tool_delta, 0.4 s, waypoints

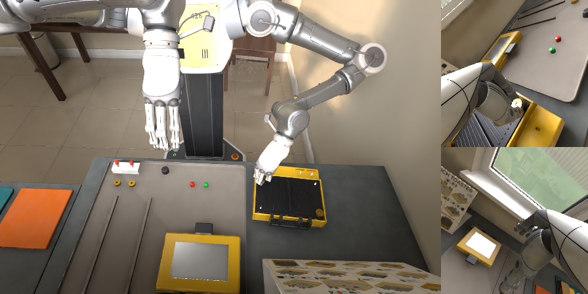R -95 393 392, 0 100 0, -4 0 -100, 104, tips 9 -10 133, 25 112 135, 7 113 135, -11 113 131. L 142 769 505, 0 100 -1, 61 0 79, 15, tips 16 -34 134, 18 -67 136, 6 -63 135, -11 -47 60. Base. Camera 836, 0 77 64, 100 0 0

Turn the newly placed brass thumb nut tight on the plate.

R500500500500500500500 L500500500500500515485t501463483i503526489m500515493r500501500 B500500500
